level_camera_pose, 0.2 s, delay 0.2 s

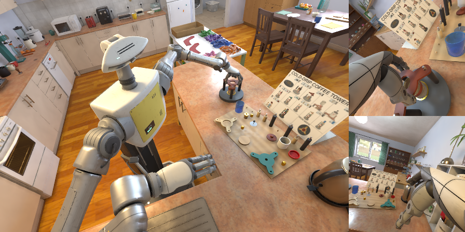R 0 511 259, 44 77 46, 85 -52 5, 104, tips 9 -10 133, 25 112 135, 7 113 135, -11 113 131. L 366 790 1089, 1 100 4, -97 0 24, 76, tips 11 -5 134, 26 -94 136, 7 -100 135, -11 -47 60. Base. Camera 927, -9 71 70, 99 13 0
R500628315544577546585448505104t500500500i500500500m500500500r500500500 L592698522501600504403500524076t500500500i500500500m500500500r500500500 B500500500

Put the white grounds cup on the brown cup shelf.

L591696522501600504403500524093t499508500i500489500m500492500r500502505
